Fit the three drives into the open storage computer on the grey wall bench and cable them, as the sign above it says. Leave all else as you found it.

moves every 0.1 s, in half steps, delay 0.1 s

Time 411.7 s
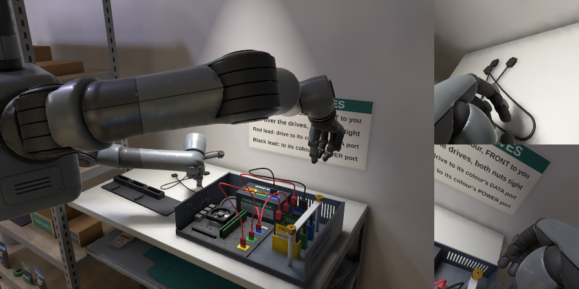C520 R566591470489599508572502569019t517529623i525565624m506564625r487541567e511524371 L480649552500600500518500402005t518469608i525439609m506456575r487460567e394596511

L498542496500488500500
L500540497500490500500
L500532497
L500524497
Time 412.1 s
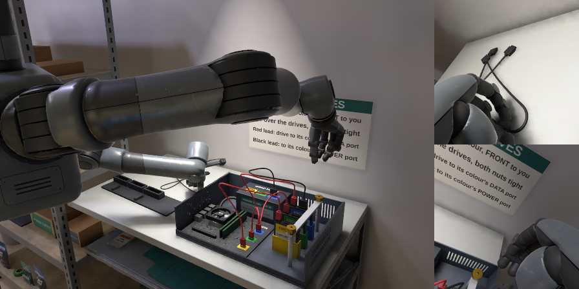C520 R566591470489599508572502569019t517529623i525565624m506564625r487541567e511524371 L479657551500600500525500403005t518469608i525439609m506456575r487460567e397597508

L498518499
hold
hold
hold
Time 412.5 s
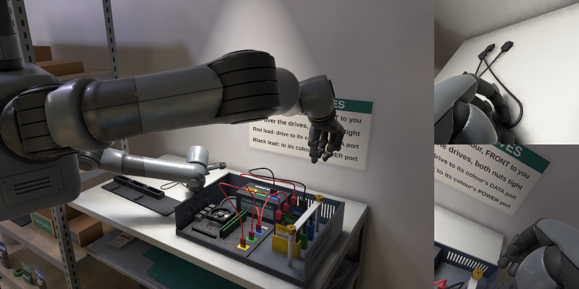C520 R566591470489599508572502569019t517529623i525565624m506564625r487541567e511524371 L479660551500600500525500403005t517468607i525439609m506456575r487460567e398597507

L500506500
L500508500
L500508500
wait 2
Rt500496500i500503500m500504500 Lt500496500i500505500
hold
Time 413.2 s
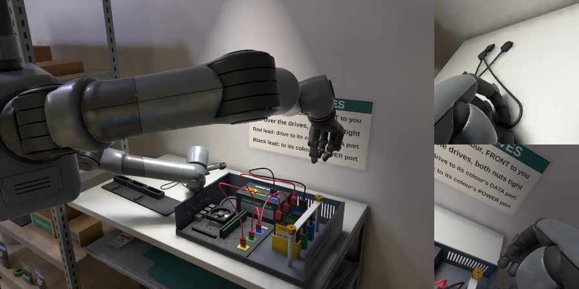C520 R566590470489599508572502569019t517529623i525565624m506565625r487541567e511524371 L479660551500600500525500403004t517468607i525439609m506456575r487460567e398597507

Rm500503500
Lt500498501i500504501
Lt500498501i500504501
Li500504501
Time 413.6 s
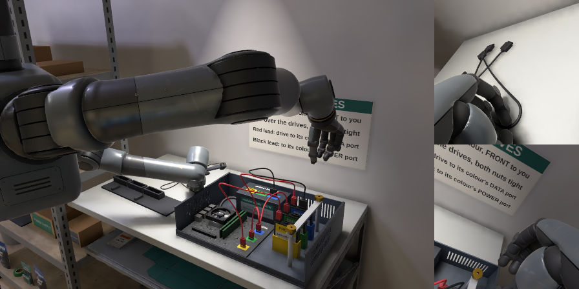C520 R566590470489599508572502569026t517526623i525568624m506568625r487541567e511524371 L480660551500600500525500403000t517464607i525445608m506456575r487460567e398597507

Lt500497501i500504501
Lt500497501i500504500
Lt500497501i500504500
Lt500496500i500504499
L497510500i500501500
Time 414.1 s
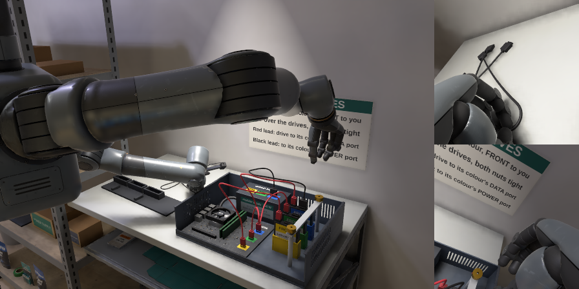C520 R566590470489599508572502569026t517525623i525568624m506568625r487541567e511524371 L480660551500600500525500403000t517462607i524449609m506456575r487460567e398597507

Lt500499499i500502498r500500499
Lt501497498i500504497m500500497r500500497
hold
R488494511 Lm500500497r500500497
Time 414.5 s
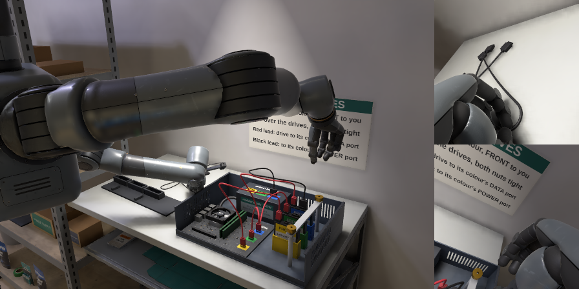C520 R566590470489599508572502569026t517525623i525568624m506568625r487541567e511524371 L480660551500600500525500403000t517462607i524449608m506456574r487460566e398597507

R465482528502500501500 Lm500500497r500500497
R444472544503500503500 L497504500
R430472553 L497496500m500500497r500500497
R425476557503500503500e499484520 L496482502500500500500m500500497r500500497
